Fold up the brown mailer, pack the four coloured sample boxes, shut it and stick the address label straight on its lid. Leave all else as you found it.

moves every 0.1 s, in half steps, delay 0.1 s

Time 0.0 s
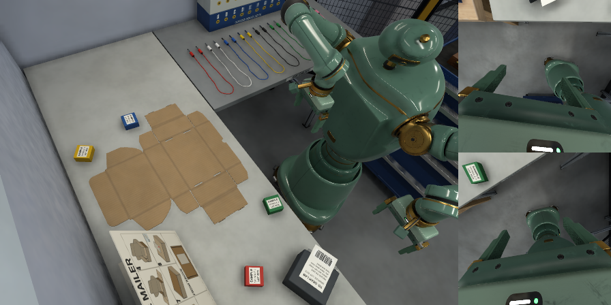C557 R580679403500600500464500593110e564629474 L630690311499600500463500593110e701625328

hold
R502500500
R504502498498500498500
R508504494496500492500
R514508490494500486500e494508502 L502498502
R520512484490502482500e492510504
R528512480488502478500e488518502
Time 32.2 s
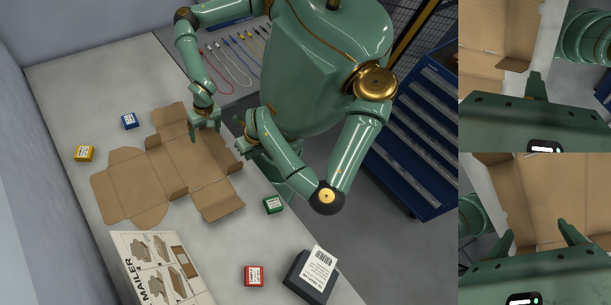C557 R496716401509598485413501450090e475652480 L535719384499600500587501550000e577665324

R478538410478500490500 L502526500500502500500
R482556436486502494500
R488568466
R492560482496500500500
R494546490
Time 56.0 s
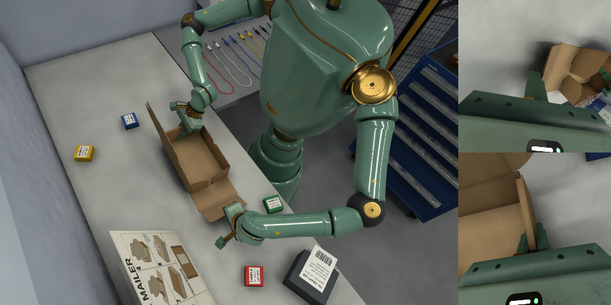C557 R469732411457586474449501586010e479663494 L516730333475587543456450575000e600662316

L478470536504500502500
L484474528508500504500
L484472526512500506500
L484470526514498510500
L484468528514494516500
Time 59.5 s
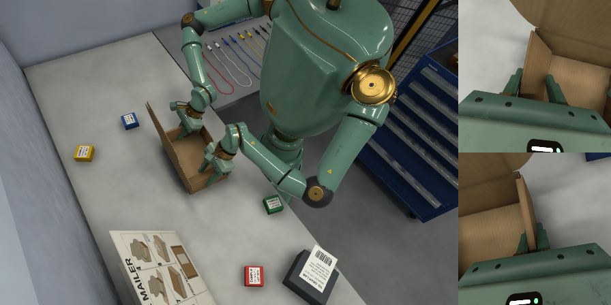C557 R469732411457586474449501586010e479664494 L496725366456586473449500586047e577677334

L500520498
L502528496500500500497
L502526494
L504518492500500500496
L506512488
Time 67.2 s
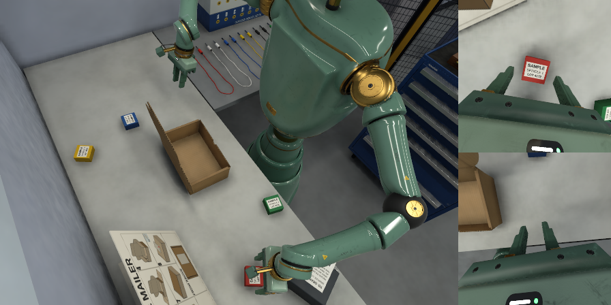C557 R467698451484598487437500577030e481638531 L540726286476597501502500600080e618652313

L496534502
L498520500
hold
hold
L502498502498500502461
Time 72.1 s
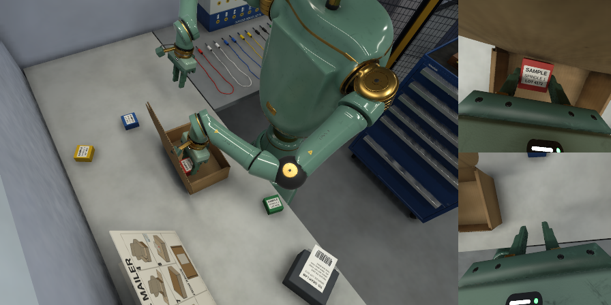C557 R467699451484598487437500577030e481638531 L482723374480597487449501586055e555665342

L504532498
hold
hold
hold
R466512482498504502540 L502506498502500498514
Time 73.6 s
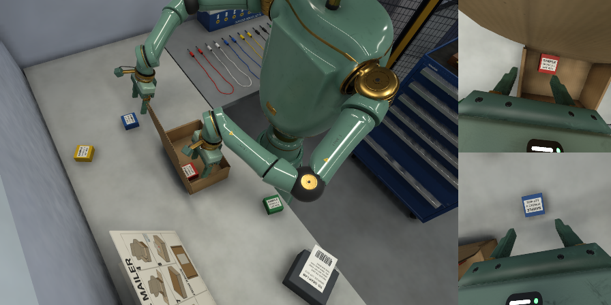C557 R429713432473595485451500587080e474648506 L493707364479597489454500589068e564657328

L530478400500510496500
R498498500 L526476400500510498500
L526476400500510498500
L524478398500510498500
L520478404500510498500
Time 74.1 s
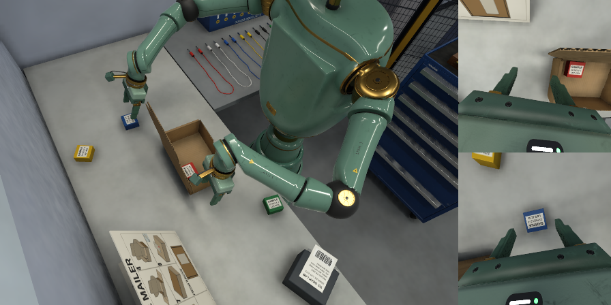C557 R422715429470594484454500589080e474650500 L501701338480598491463500593068e580652317

R500500500 L514486440
L506494478
hold
hold
L500498500500500500500
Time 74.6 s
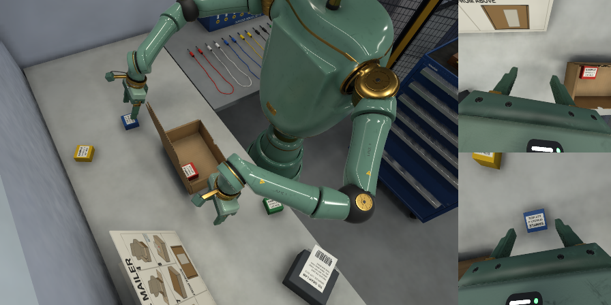C557 R422715429470594484454500589080e474650500 L504698325480598493467500594068e586650314

hold
R502496500
L502500502
R500498500
hold
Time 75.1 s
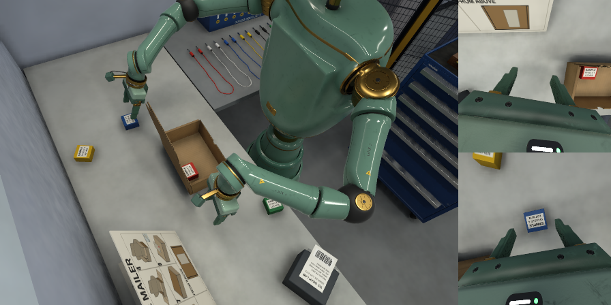C557 R422715428470594484454500589080e474650500 L504698325480598493467500594068e586650314

hold
R492534498500500500505e500510486
R486566498
R486572498500500500497
R490556496
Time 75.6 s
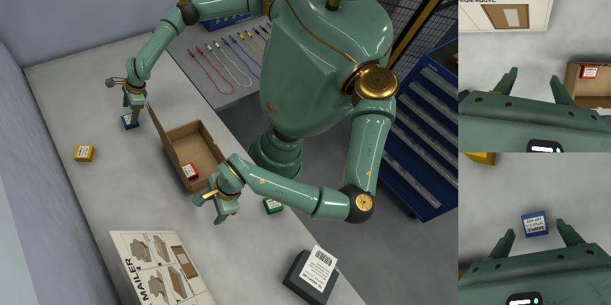C557 R420724428470594484454500589085e474653497 L504699325480598493467500594068e586650314

R494544496
R496534498
R498520500
hold
hold
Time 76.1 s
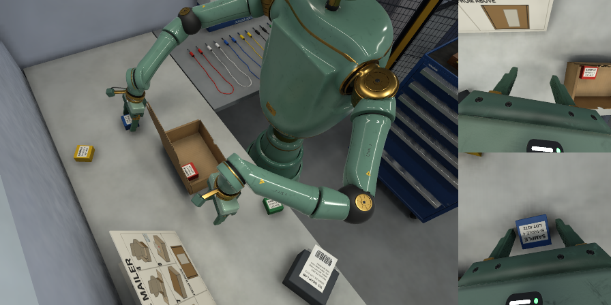C557 R419733427470594484454501589082e476658492 L504699325480598493467500594068e586650314

R500498502500500500461
hold
hold
hold
R502494500
R506466502
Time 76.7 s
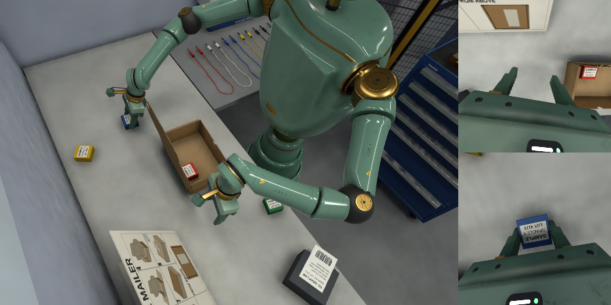C557 R419733427470594484454500589054e476658492 L504699325480598493467500594068e586650314

R510432504
R512414506
R514416506
R508444504
hold
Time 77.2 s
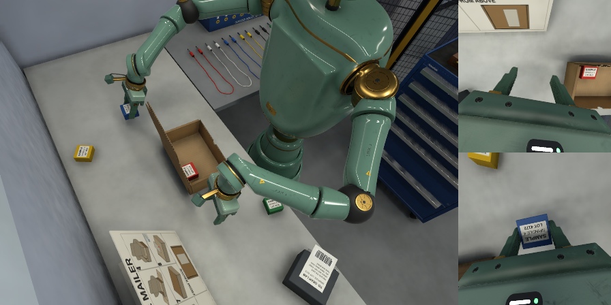C557 R421717429470594484454500589054e474652499 L504698325480598493467500594068e586650314

hold
R502496500
hold
hold
R538484520e502486538
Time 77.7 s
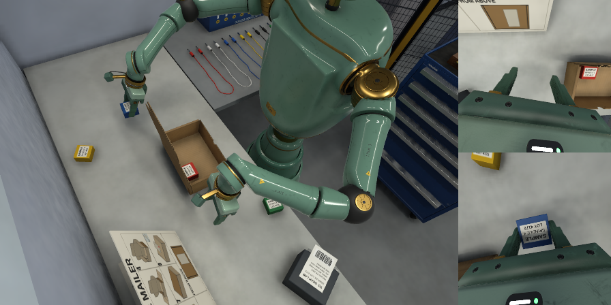C557 R422716429470594484454500589054e474650500 L504699325480598493467500594068e586650314

R578472538e506476572
R600466544
R604468538500498500500
R604470518
R604472496500498498500
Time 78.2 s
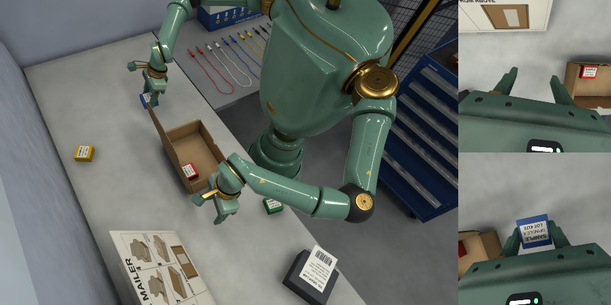C557 R442709437469594484453500588054e476646515 L504698325480598493467500594068e586650314

R598478466500498498500
R588484438
R574490416500498500500
R560496404500496500500
R544502398
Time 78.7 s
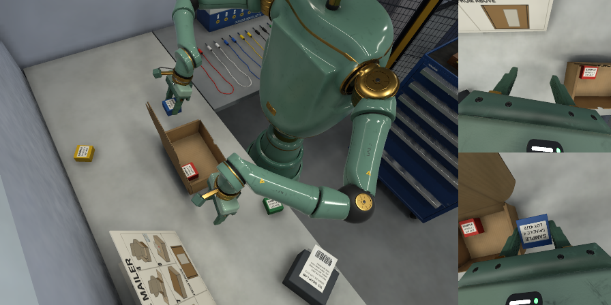C557 R464706424470594484452500588054e474646508 L504699325481598493467501594068e586650314

R530504394e496506392
R522506392498498500500e504506392
R516514396e514512400
R510542418498498500500e522530418
R508572446498498500500e526544448
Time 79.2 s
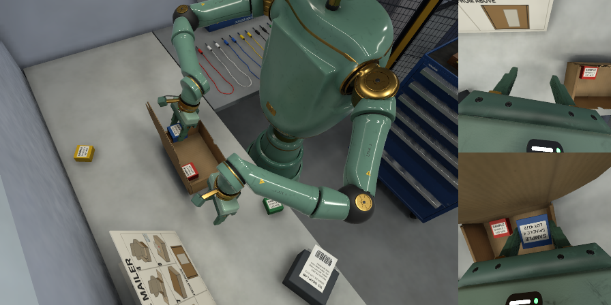C557 R471709397471594483450500587054e474649480 L504698325480598493467500594068e586650314

R504596476
R502600494
R502578504
R500544504500498502500
R500516502
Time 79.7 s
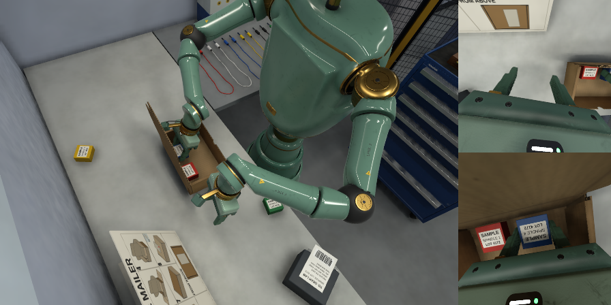C557 R471731392471594483450500587054e480661472 L504699325481598493467500594068e586650314

hold
hold
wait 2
R500498502500500500514 L544512518500500498511
R500492502500500500513 L586524534
R502456502 L610530542502500498500
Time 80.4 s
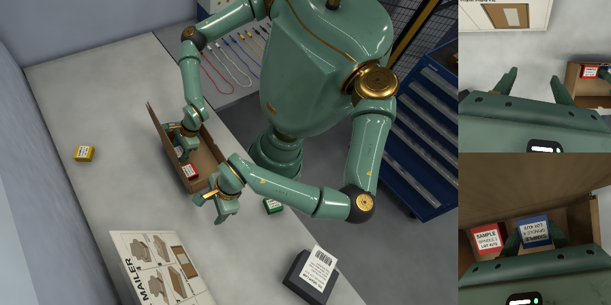C557 R471732392471594483449500586063e481662472 L506699326481598493467501594079e588650314

R502418500 L610530542502500496500
R496398504 L610532542
R490400512500500498500e472440514 L608532544502502496500
R476422538502498496500 L608532544502502496500
R458446564504494494500 L610532544502500496500
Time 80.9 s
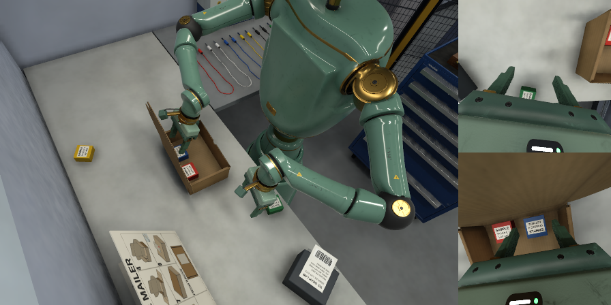C557 R471713393471594482449501586067e476653474 L534708337482598493467501594079e611649311

R446466582506492494500 L608530542502500496500
R442476588506492494500 L600528540502500496500
R442482588506492494500 L566518526502500496500
R444482586506492492500
R442482586506492492500 L502500502
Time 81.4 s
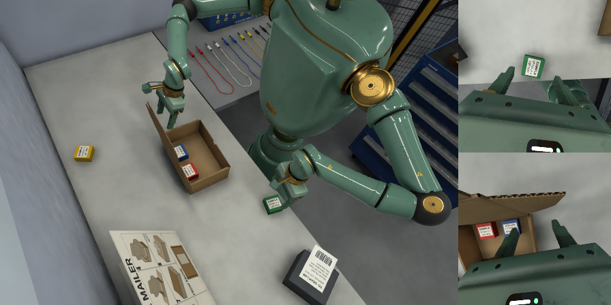C557 R458704412476596484443500582067e472646494 L559715346485599494467501595079e628644313

R442482586506492494500
R444480586504492494500
R448480580504492494500
R466488552
R488496520
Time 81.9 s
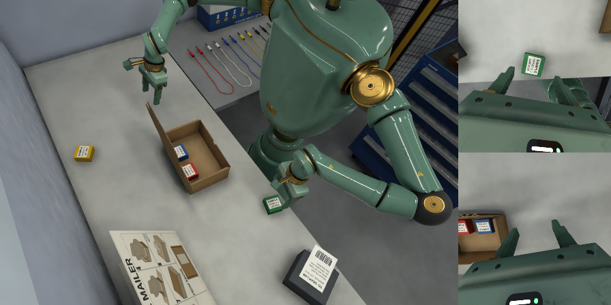C557 R443699434484598486437501578067e474642511 L559715346485599495467500595079e628644313

R500500502502500500500
hold
hold
hold
hold
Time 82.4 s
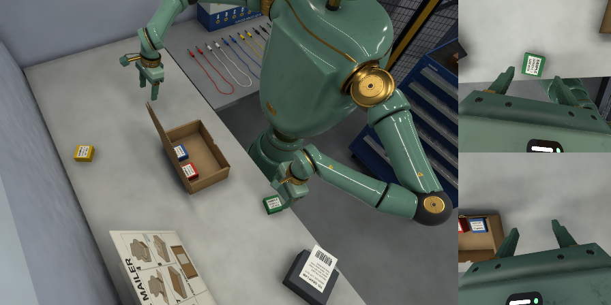C557 R441698437484598487437500577067e474641513 L559715346485599495468500595079e628644313

hold
hold
R500500502 L502534496500500500504
L500568492
L500574492
L498558496500500500497
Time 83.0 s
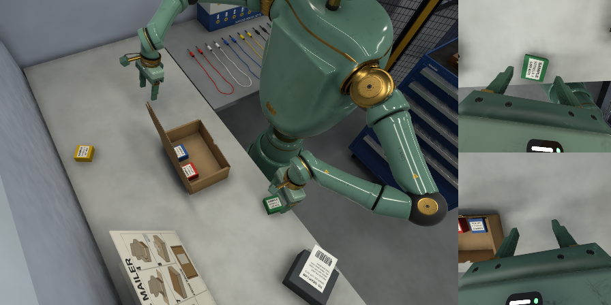C557 R441699437484598487437500577067e474641513 L559724345486599495468500595083e627647313

L498544498
L498532500
L500518500500500502500
hold
hold
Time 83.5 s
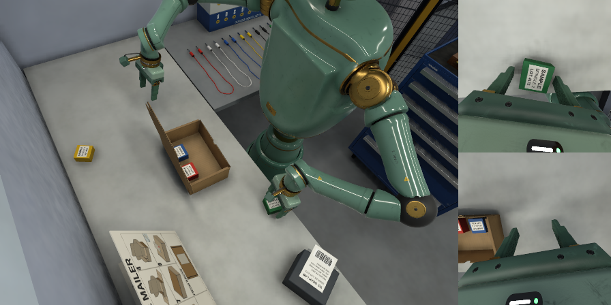C557 R441699437484598487437500577067e474641513 L558733345485599495468500595080e626652314

L500498502500500500461
hold
hold
hold
L502494500
L504466500
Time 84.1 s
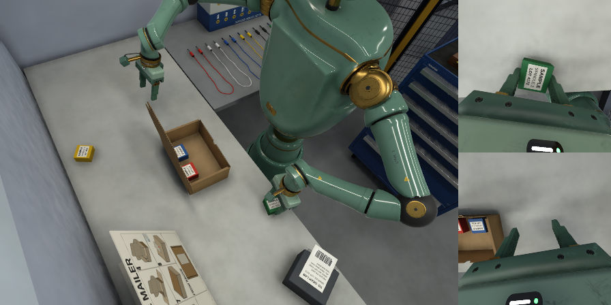C557 R441699437484598487437500577067e474641513 L558733345485599495468500595055e626652314

L504434502
L506416502
L506418504
L504446502
hold
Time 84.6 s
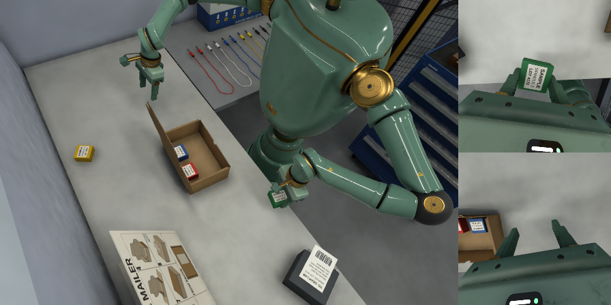C557 R441698437484598487437500577067e474641513 L560716345485599495468500595055e629645313

hold
L500498500
L494494504
L464484522500498500500
L430476542500494500500
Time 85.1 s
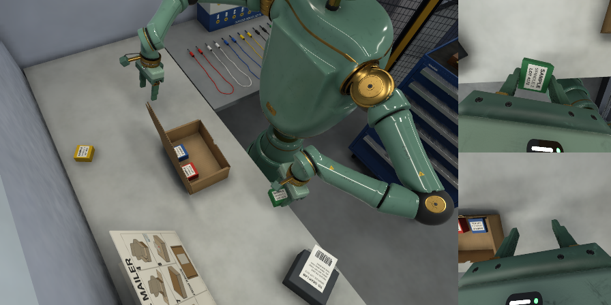C557 R441698437484598487437500577067e474641513 L559715346485599495467500595055e629644313

L410470554500492500500
L408470556500492500500
L408472556500492500500
L408478554500490502500
L406482556500490502500
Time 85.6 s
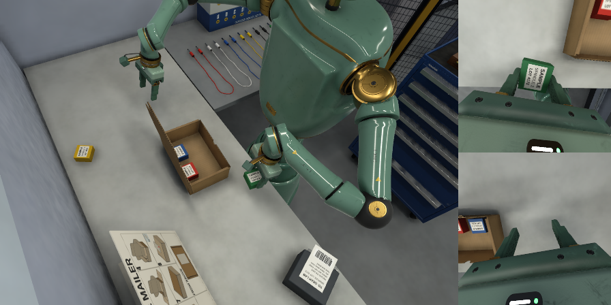C557 R441698437484598487437500577067e474641513 L535708360486599494460500592055e601656314

L408490556500492502500
L406496556500492500500
L406502556500492502500
L408506556500492502500
L410514554500492502500
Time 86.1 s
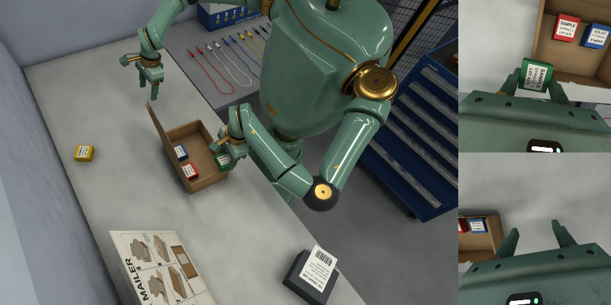C557 R441699437484598487437500577067e474641513 L511707374487599492453501588055e571659324

L430540542500494502500
L454572528500496502500
L480596512
L496600502
L502576498
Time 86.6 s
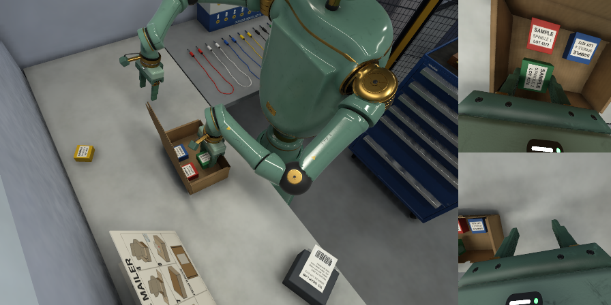C557 R441699437484598487437500577067e474641513 L497724383487599491449501586055e559667339

L504546498
L504518500
hold
L504504500500500500500
hold
R498500504500502500500 L504506500500500500514
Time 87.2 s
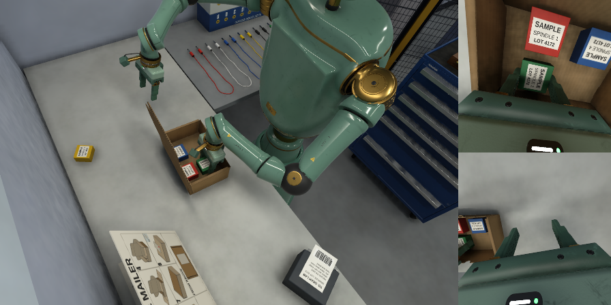C557 R441699437484598487437500577067e474641513 L497732383486599492450500586055e561672341

R484506528500514502500 L504506500500500500513
R468512554500528504500 L502498500
R460516568500534504500 L500462500
R458516570500536504500 L500426500
R460516568500536506500 L502406498e486458480
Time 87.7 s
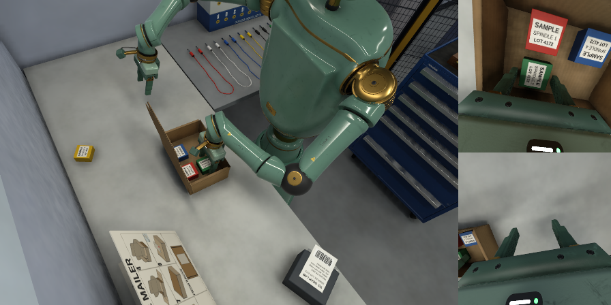C557 R434701448480598490453499588067e476642518 L497727383486599492450500586068e561672340

R460516568500536506500 L506406492
R460516572500536506500 L518416474500506500500
R460516570500536506500 L532430456498512502500
R460516568500536506500 L544446440498516502500
R460516568500536506500 L550458430498518502500
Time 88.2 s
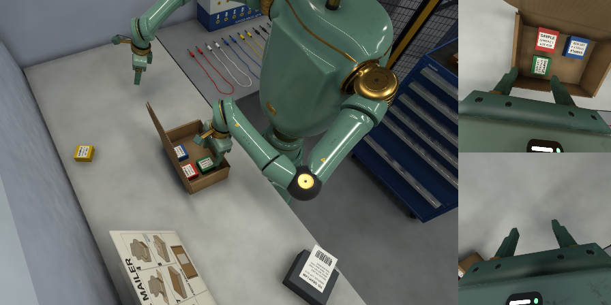C557 R423706465474596498484498599067e479642525 L501706377484598492454500589068e562660332

R460516570500536504500 L552462426498518504500
R460516570500536506500 L548466430498518504500e576486452
R462516570500534506500 L532478456498512502500
R462516570500534506500
R460516570500536506500
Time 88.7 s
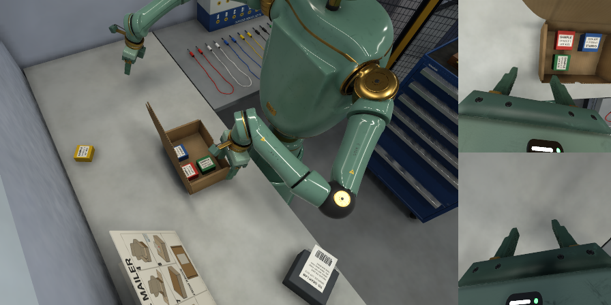C557 R413711484470595507517498599067e481643529 L512698362480598493467500594068e578656319

R460518570500536506500
R462516568500536504500 L502500498
R466514564500532504500
R478508540500520504500
R492502514
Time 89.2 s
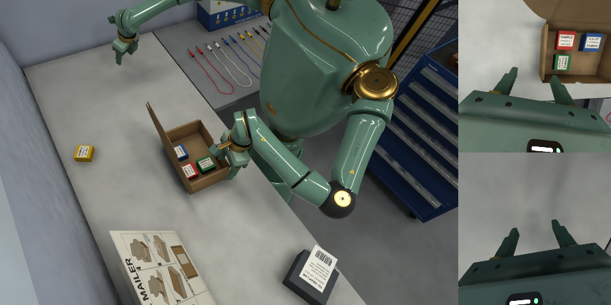C557 R403715501471594516546500589067e480645527 L512699361480598493467500594068e578655319

hold
hold
hold
B500500501
B502500508
B505501520
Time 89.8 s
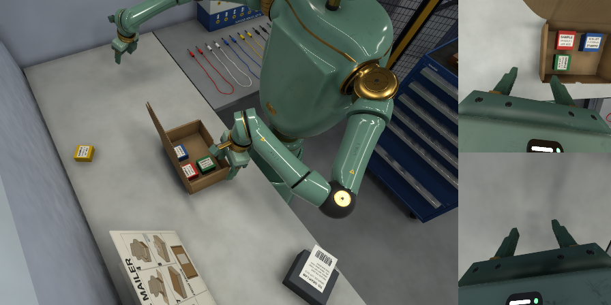C557 R402715501470594516547500588067e480645527 L512699361480598493466500594068e578655319

B508502535
B510503549
R500498498 B513503560
B515504569
B516504574
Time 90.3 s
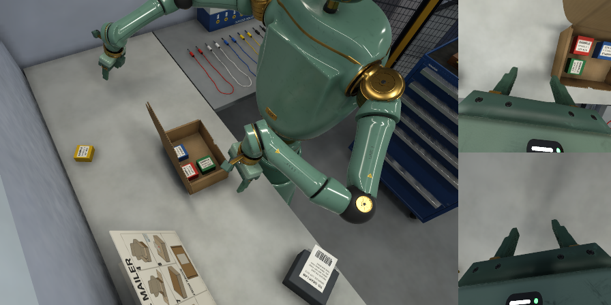C557 R393715472468594512534500594067e467645508 L521699349481598490454500589068e593655316

B516505577
B516505575
B516504571
B514503562
B511503551
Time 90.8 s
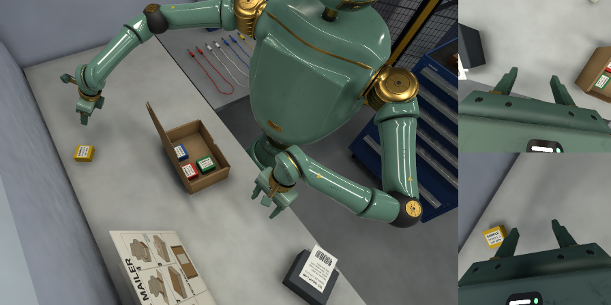C557 R387715413466594503508500600067e449645467 L543699328485598485432500573068e621655315

B508502538
B505501524
hold
hold
hold
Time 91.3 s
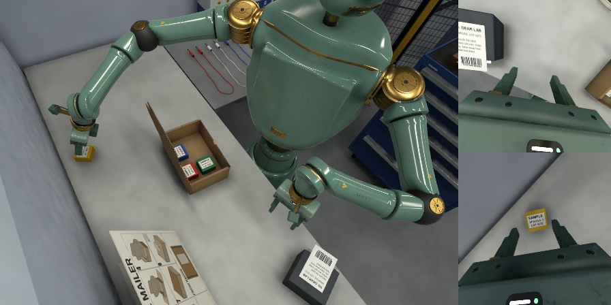C557 R390715386466594499496500600067e444645448 L555699320486598484424500565068e634655317

hold
hold
R504498502500502500512
R506498504500504500500
hold
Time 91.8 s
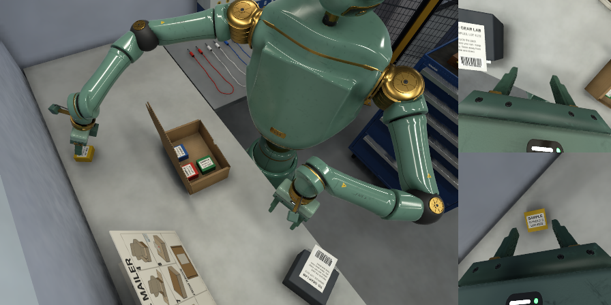C557 R390715387466594499497500600080e444645448 L555699321487598484424500565068e634655317

hold
hold
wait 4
R502498498
hold
hold
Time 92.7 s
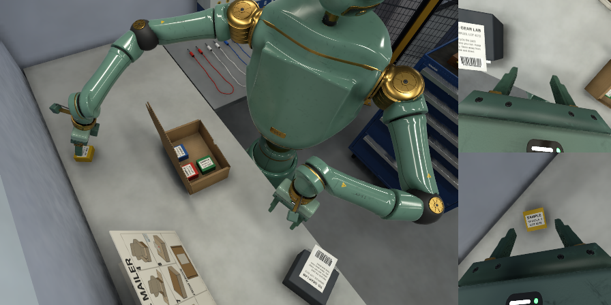C557 R390715387466594500498500600079e444645448 L555699321487598484424500565068e634655317

hold
R492532502
R484566502
R484574502
R488558502
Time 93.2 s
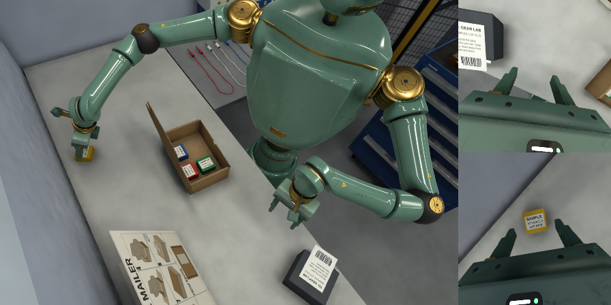C557 R389722387466594500498500600079e445648445 L555699321487598484424500565068e634655317

R492544502
R496534502
R496518500
hold
hold
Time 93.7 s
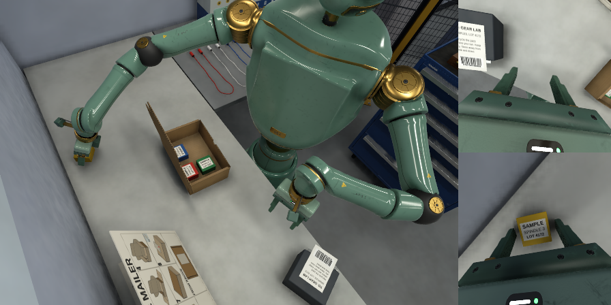C557 R386733387466594500498500600079e448654440 L555699321487598484424500565068e634655317

R502498502500500502462
hold
hold
R500500500
R500494500
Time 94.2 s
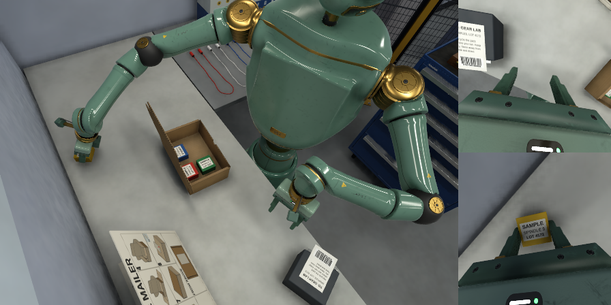C557 R386733387465594500498500600054e448654440 L555699321487598484424500565068e634655317

R506466500
R512434500
R516416500
R516416500
R508444500
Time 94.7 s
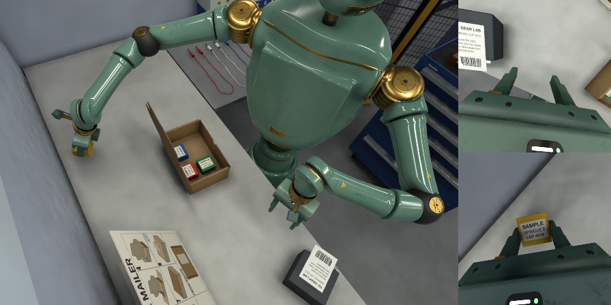C557 R389720387465594500498500600054e445649446 L555699321487598484424500565068e634655317

hold
hold
R502496498
L508498500
L536498490
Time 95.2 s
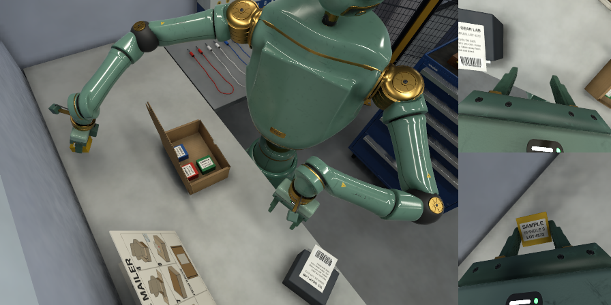C557 R389716387466594500498500600054e444646448 L555699321487598484424500565068e634655317

L566500478
L584500470
L588500470
L586498470
L578498474
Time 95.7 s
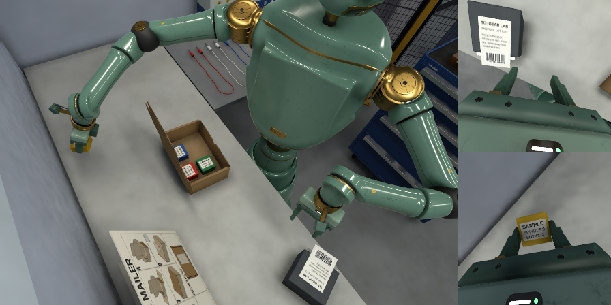C557 R390715387466594500498500600054e444646448 L573699314486598484424500565068e651653321

L552500484
L520500494
hold
hold
hold
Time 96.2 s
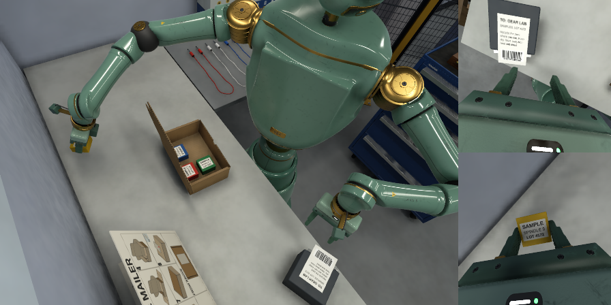C557 R389716387466594500498500600054e444646448 L581699311487598484424500565068e662650325

hold
L504500502
hold
hold
L502500500
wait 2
B500500497
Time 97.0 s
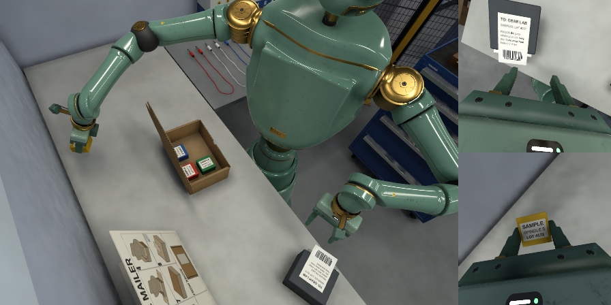C557 R389716387466594500498500600054e444646448 L582699311487598484424500565068e662650325

B498500487
B495500472
L500498504500502500500 B493501457
B491501445
B489501434
